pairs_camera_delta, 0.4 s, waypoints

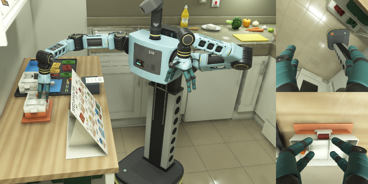R -525 11 1595, -17 87 46, 18 49 -85, 41, tips 19 -28 131, 19 29 131, -19 27 131, -19 -26 131. L 195 -42 1324, -4 87 49, -71 -37 60, 112, tips 19 66 131, 19 -66 131, -19 -66 131, -19 66 131. Base. Camera 927, 4 -87 -49

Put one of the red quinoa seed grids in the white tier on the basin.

R: position x=-8 y=-83 z=+144 rotation rx=-0.3 ry=-2.0 rz=-1.7 grip=-3 thumb thumb_x=-1 thumb_y=+1 thumb_z=+0 index index_x=+0 index_y=-2 index_z=+1 middle middle_x=+0 middle_y=+0 middle_z=+1 ring ring_x=+0 ring_y=-1 ring_z=+1 | L: position x=+0 y=-1 z=+1 | base forward=+0 left=+0 turn_left=+0.0
